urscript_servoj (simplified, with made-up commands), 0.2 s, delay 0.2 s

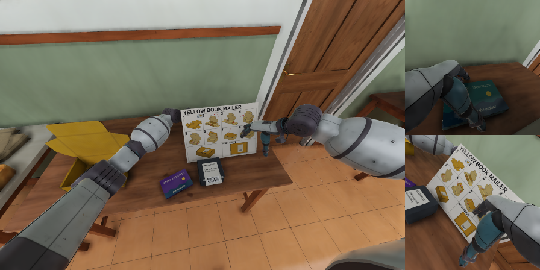R joints 35 74 -25 127 59 -56 21, 566 -327 943, 0 0 -100, 91 42 0, 119, tips 21 -14 152, 30 129 154, 6 130 155. L joints 72 14 -55 60 59 -38 38, 909 -93 812, -6 -63 -78, -100 7 2, 85, tips 21 14 152, 21 -129 153, 9 -54 93. Torso joints 495. Base. Head -9 47. Camera 185 -12 1461, 67 -10 -73, -15 -99 0
right: servoj([0.6120, 1.2914, -0.4381, 2.2188, 1.0265, -0.9823, 0.3743])
right: rq_move(0)
right: set_thumb([0.021, -0.014, 0.152])
right: set_index([0.030, 0.129, 0.154])
right: set_middle([0.006, 0.130, 0.155])
left: servoj([1.2482, 0.2447, -0.9661, 1.0404, 1.0287, -0.6625, 0.6690])
left: rq_move(72)
left: set_thumb([0.021, 0.014, 0.152])
left: set_index([0.021, -0.129, 0.153])
left: set_middle([0.009, -0.054, 0.093])
set_torso([0.495])
set_base([0.000, 0.000, 0.0000])
set_head([-0.1503, 0.8218])

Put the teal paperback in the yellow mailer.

right: servoj([0.6123, 1.2909, -0.4383, 2.2178, 1.0271, -0.9821, 0.3734])
right: set_index([0.030, 0.130, 0.154])
left: servoj([1.2383, 0.2290, -0.9664, 1.0102, 1.0315, -0.6409, 0.6477])
left: rq_move(71)
left: set_index([0.021, -0.130, 0.153])
set_base([0.000, 0.000, -0.0001])
